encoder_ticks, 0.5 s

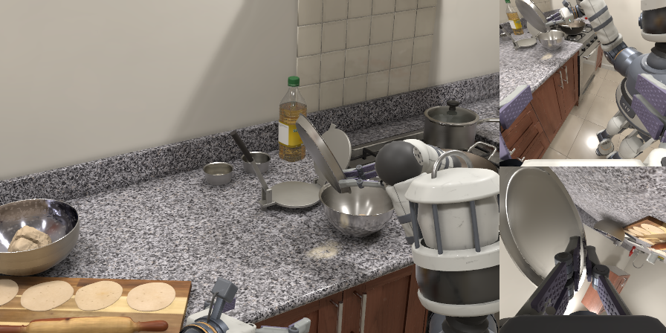R joints 163 10 -97 116 102 -103 30, 293 -543 209, 96 -5 -27, -7 90 -43, 6. L joints 145 51 76 85 2 -84 114, 326 106 288, -34 -89 -30, -94 35 2, 120. Torso joints 416. Camera 135 889 914, 24 -87 -43, -96 -26 -1
3905,2167,950,3373,3206,878,2390,6,3694,2633,2909,3014,2072,1093,3343,120,416

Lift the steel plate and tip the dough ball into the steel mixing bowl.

3871,2157,936,3241,3078,843,2322,0,3693,2634,2909,3014,2072,1093,3342,120,416
